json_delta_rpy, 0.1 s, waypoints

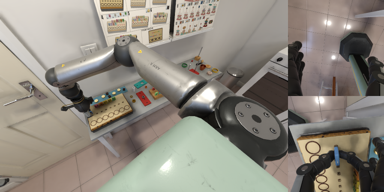R 579 20 89, 6 -1 -100, 99 -13 6, 1, tips 0 -9 144, 23 78 145, 0 10 145, -23 78 145. L 368 366 260, 0 0 -100, 0 -100 0, 126, tips 0 76 145, 23 -74 147, 0 -74 147, -23 -74 147. Base. Head -37 51. Camera 116 -44 660, 50 -39 -77, -61 -80 0

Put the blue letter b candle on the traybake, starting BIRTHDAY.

{"right": {"position": {"x": 1.4, "y": 0.3, "z": -1.3}, "rotation": {"roll": 0.0, "pitch": 0.1, "yaw": 0.5}, "grip": 0.00, "thumb": {"thumb_x": 0.0, "thumb_y": 23.7, "thumb_z": -14.5}, "index": {"index_x": 0.0, "index_y": 0.1, "index_z": -0.1}, "middle": {"middle_x": 0.0, "middle_y": -36.7, "middle_z": -24.8}, "ring": {"ring_x": 0.0, "ring_y": 0.1, "ring_z": -0.1}}, "left": {"position": {"x": -0.1, "y": 0.3, "z": 0.0}, "rotation": {"roll": 0.0, "pitch": -0.1, "yaw": 0.0}}, "base": {"forward": -0.4, "left": -0.5, "turn_left": 0.0}, "head": {"pan": 0.4, "tilt": 0.0}}
